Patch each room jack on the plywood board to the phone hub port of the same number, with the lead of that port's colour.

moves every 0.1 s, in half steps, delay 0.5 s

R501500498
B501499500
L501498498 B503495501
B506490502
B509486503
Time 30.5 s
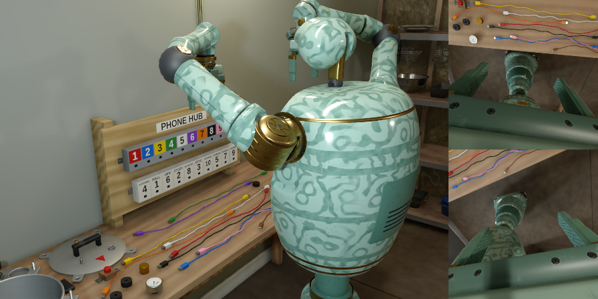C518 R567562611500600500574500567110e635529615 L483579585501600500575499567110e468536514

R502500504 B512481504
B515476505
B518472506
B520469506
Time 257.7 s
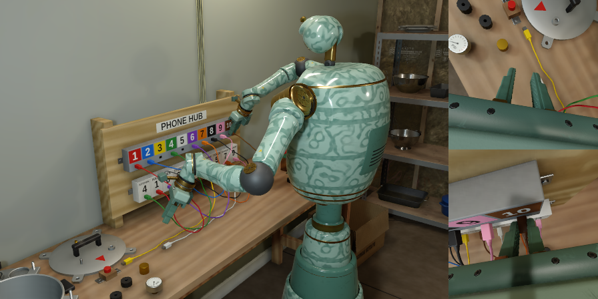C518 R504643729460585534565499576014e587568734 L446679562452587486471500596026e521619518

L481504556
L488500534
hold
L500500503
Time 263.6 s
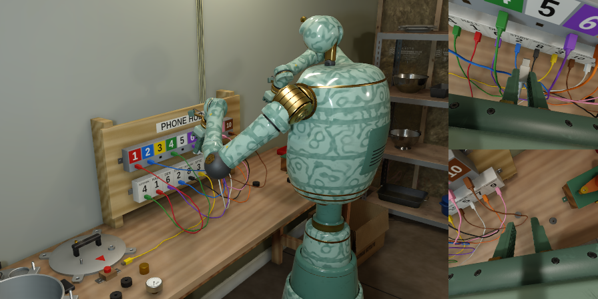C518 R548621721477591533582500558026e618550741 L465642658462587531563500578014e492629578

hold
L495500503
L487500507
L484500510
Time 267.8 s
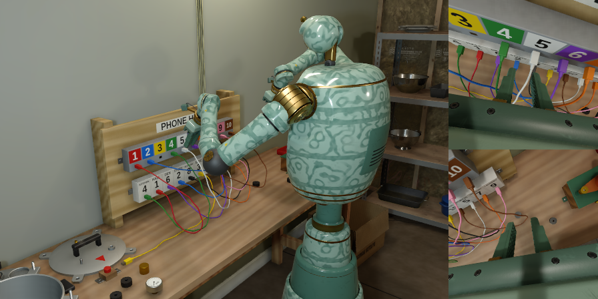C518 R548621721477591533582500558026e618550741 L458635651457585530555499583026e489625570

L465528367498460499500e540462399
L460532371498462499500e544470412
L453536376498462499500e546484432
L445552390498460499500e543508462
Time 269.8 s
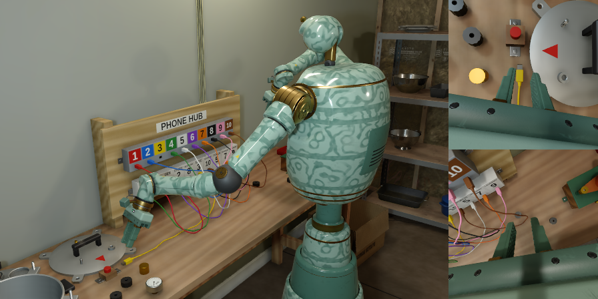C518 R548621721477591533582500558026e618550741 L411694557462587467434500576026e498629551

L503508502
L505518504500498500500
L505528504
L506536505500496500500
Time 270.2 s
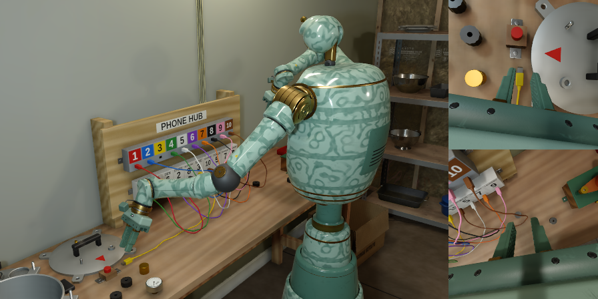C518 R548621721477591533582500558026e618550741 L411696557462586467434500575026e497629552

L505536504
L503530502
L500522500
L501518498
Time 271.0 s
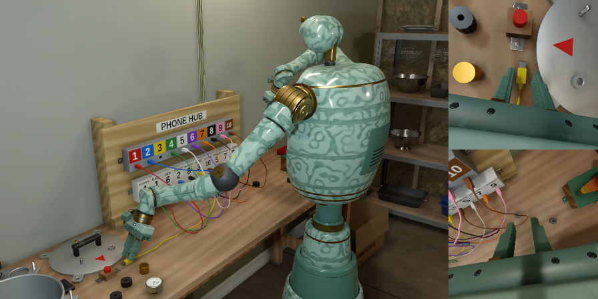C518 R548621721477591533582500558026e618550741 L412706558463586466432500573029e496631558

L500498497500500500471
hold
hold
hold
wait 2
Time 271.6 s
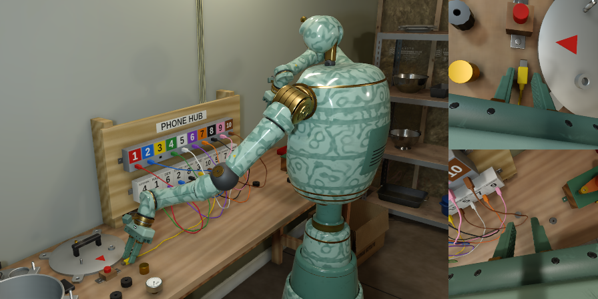C518 R548621721477591533582500558026e618550741 L412708558463587466432500573029e496631559

hold
hold
hold
hold
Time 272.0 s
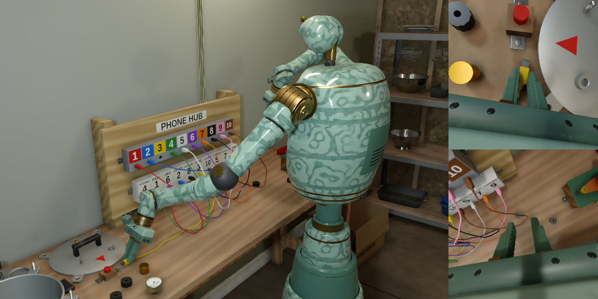C518 R548621721477591533582500558026e618550741 L412707558463587466432500573014e496631559

L509492502500504500500
L522480502500508500500
L543464501501514498500
L567452500501520498500e552494396
L596458495500528500500
L619472492500536497500
L628484490500540497500
L631492492501540498500
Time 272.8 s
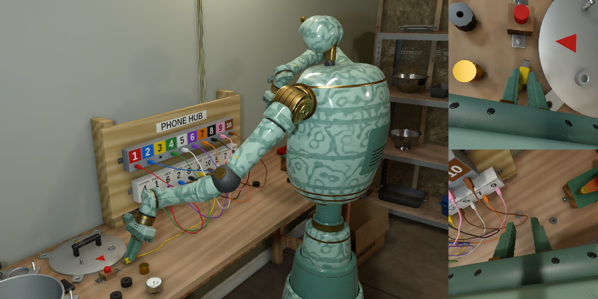C518 R548621721477591533582500558026e618550741 L415705558462586467435500576014e501632551

L630488501501542498500
L622476513500546497500
L605454538500548497500
L587434561500550500500
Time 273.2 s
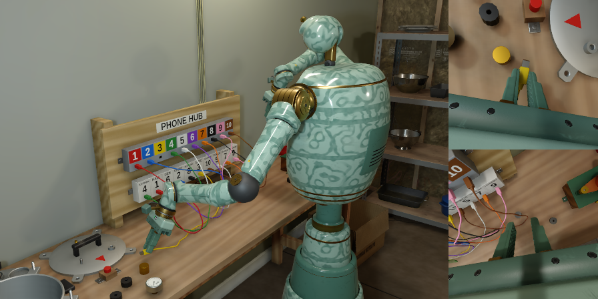C518 R548621721477591533582500558026e618550741 L436696557455586477454500589014e517625525

L560420581500548500500e482444481
L536412593500546500500
L516410599501544498500
L506410602501542498500
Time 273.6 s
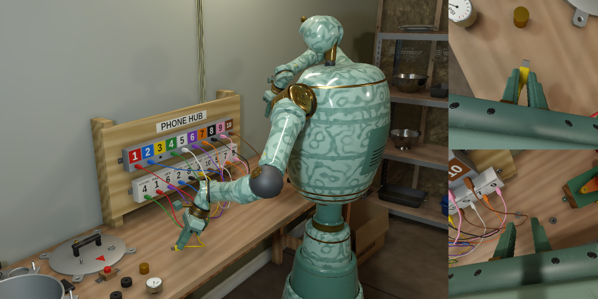C518 R548621721477591533582500558026e618550741 L462692559451587492484500599014e529612510

L489414604500538500500e394444541
L473418604500534500500e372412562
L458428594500528500500e367366583
L449436587500522500500e389350598
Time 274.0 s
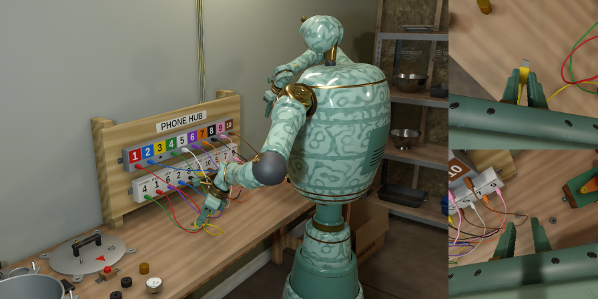C518 R548621721477591533582500558026e618550741 L473675576451587509518500598014e522601508

L442440589500520500500e419366605
L440440595500522500500
L432448599500520500500
L423462600503516500500
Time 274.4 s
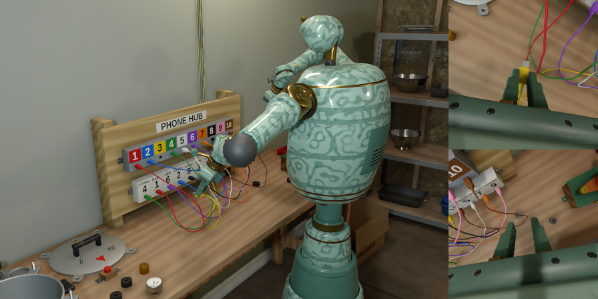C518 R548621721477591534582500558026e618550741 L470657598455587522544500590014e496582520

L424484593503512500500
L431500578503508502500
L446506554503506505500
L462506531505502509500
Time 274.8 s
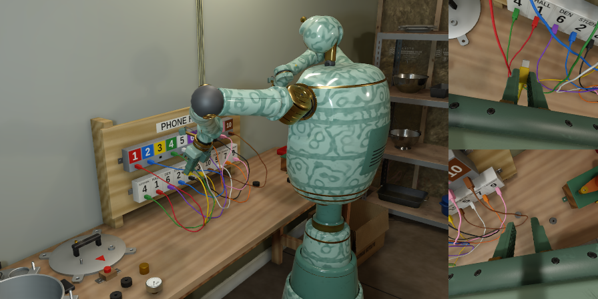C518 R548621721477591534582500558026e618550741 L458645617459587528557501582014e482557543

L477502513
hold
hold
hold
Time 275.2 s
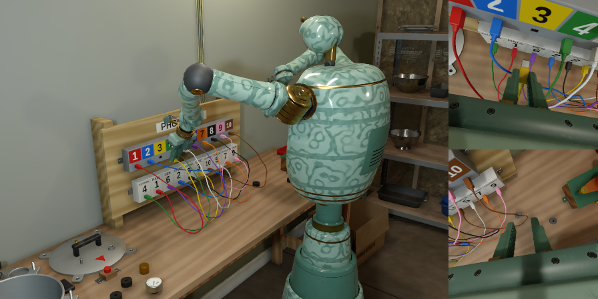C518 R548621721477591533582500558026e618550741 L443642636462587532564500577014e477552563

hold
L501500498
L500500500
L496500505
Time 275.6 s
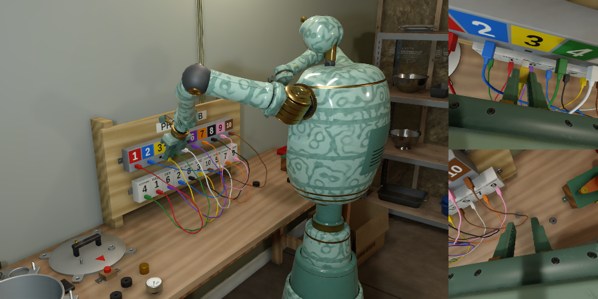C518 R548621721477591533582500558026e618550741 L439643639459585534564500577014e477554564

L493498509502500501500
L491500511
L490500510e496508505
L489502507e497508508
L491502505
L491502508
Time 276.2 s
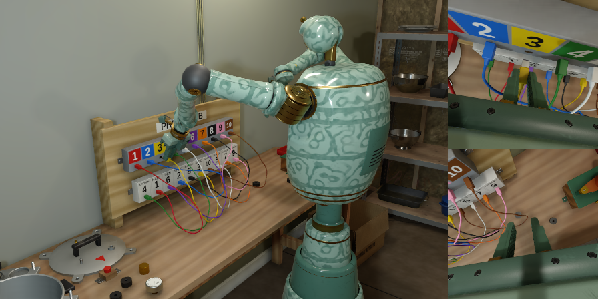C518 R548621721477591533582500558026e618550741 L438643640459584534564500577014e477554565

L490500510
L487500510
L483500512502498501500
L482500513
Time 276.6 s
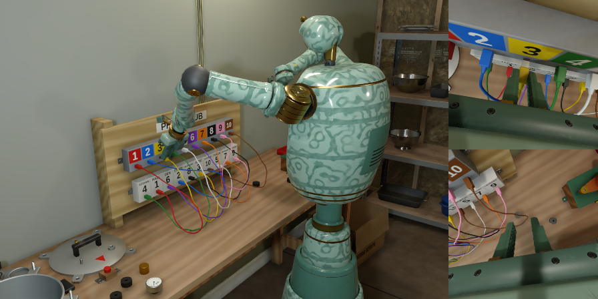C518 R548621721477591533582500558026e618550741 L436643642458584534564500577014e476555567

L479500514
L476500517
L473500517
L473500517
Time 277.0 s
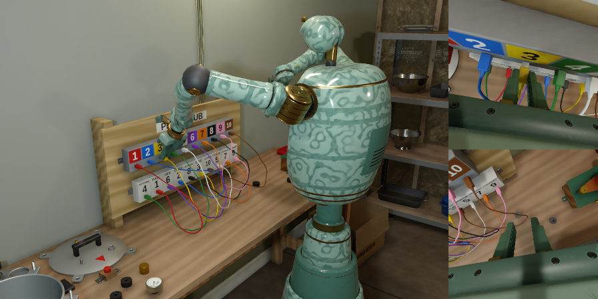C518 R549621720476591534582500558026e618550741 L435643643459585534564500577014e476555569

hold
L476500517
hold
hold
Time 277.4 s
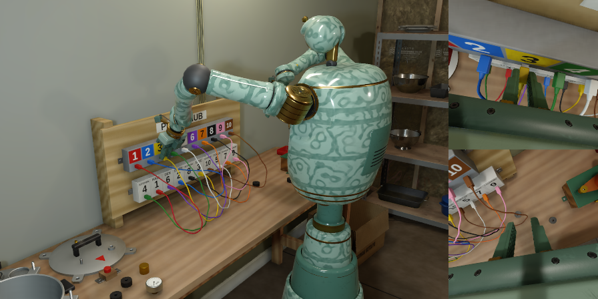C518 R549621720476591534582500558026e618550741 L434643644460585533563500577014e476554571

L476500517505500507500
L475500518507500508500
hold
hold
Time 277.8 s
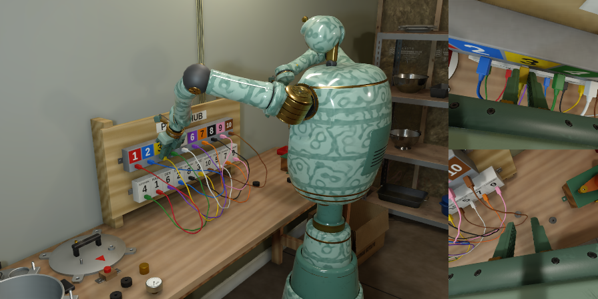C518 R549621720476591534582500558026e618550741 L434643644460585533563500577014e476554572

L488500508
L497500500
L498500499
L500500500
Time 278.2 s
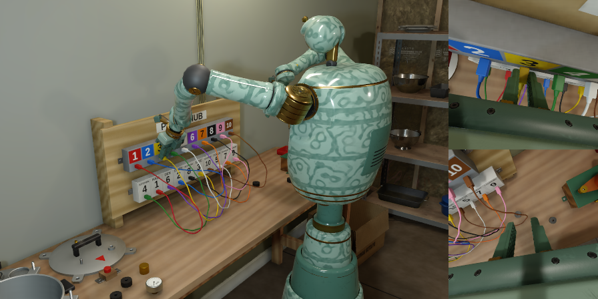C518 R549621720476591534582500558026e618550741 L433643644459585534564500577014e476555571

hold
hold
hold
L500500500500500500500
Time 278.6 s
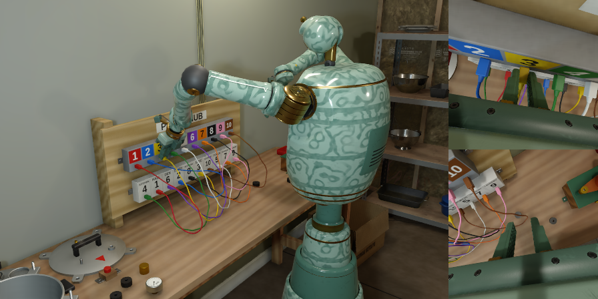C518 R548621721477591533582500558026e618550741 L433643644459584535564499577014e476555569

hold
hold
hold
L500500500500500500500
hold
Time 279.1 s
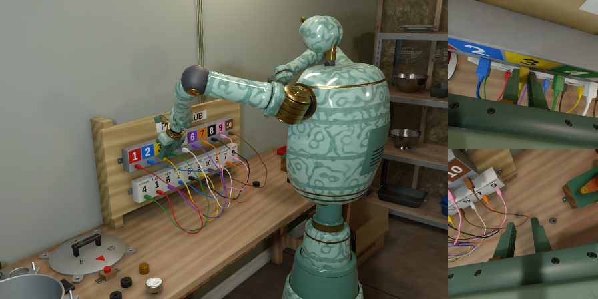C518 R548621721477591533582500558026e618550741 L433643644458584536564499577014e476555569

hold
hold
L500500500500500500512
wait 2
L501498498
L502496497
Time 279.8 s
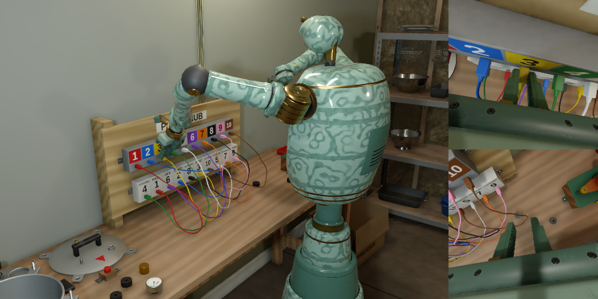C518 R548621721477591533582500558026e618550741 L433643644459584536564498577014e476555569

L505488494500500503500
L513478487499500504500
L527464476
L542452460497498500500
L560454438495494493500
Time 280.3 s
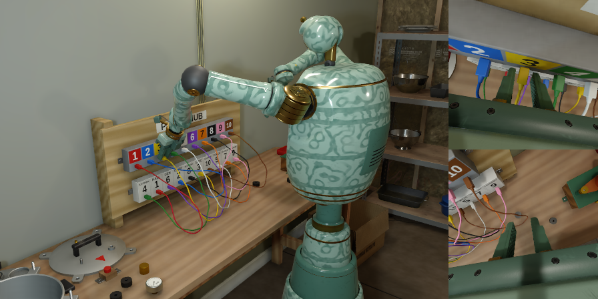C518 R548621721477591533582500558026e618550741 L433643644459584536564498577026e476555569

L572462419493492489500
L577464410492490488500e539490406
L571462411490490487500e542502406
L557460422490492487500
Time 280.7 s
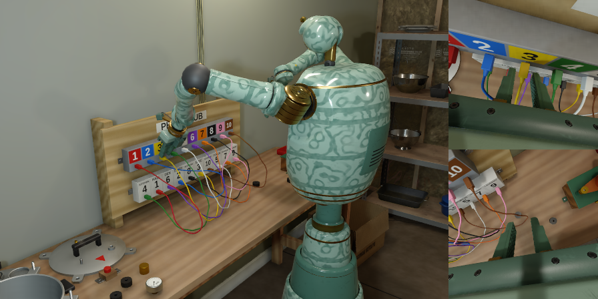C518 R548621721477591533582500558026e618550741 L437638640457583535564500577026e478551561

L540462437490494490500
L525470456493496492500
L513480474497496495500
L506490487
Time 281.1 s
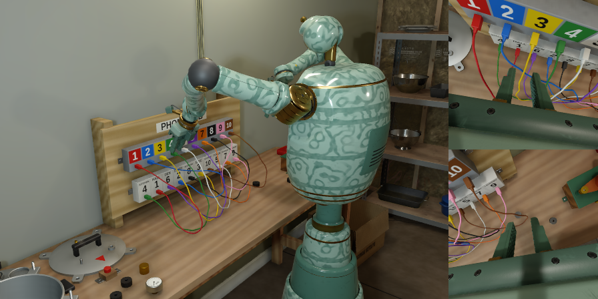C518 R548621721477591533582500558026e618550741 L452629624461587529559500581026e486549541

hold
hold
hold
hold
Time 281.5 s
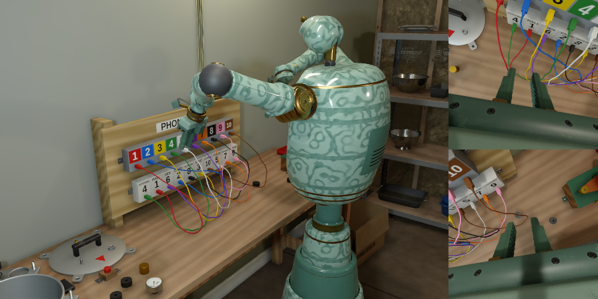C518 R548621721477591533582500558026e618550741 L460622612465591524556500583026e493550531

hold
hold
hold
hold
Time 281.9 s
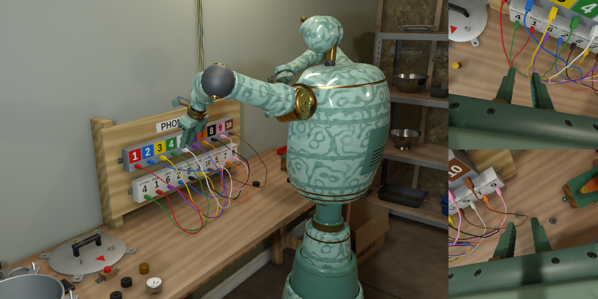C518 R548621721477591533582500558026e618550741 L460621611466591523555500583026e493550531

hold
hold
hold
hold
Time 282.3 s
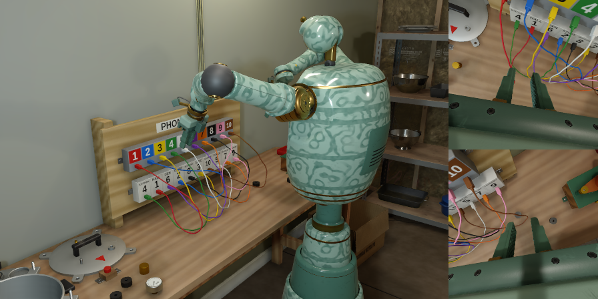C518 R548621721477591533582500558026e618550741 L460621611466591523555500583026e493550531

hold
hold
hold
hold
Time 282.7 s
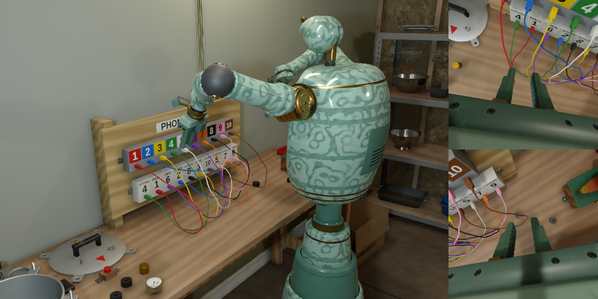C518 R548621721477591533582500558026e618550741 L460621611466591523555500583026e493550531

done
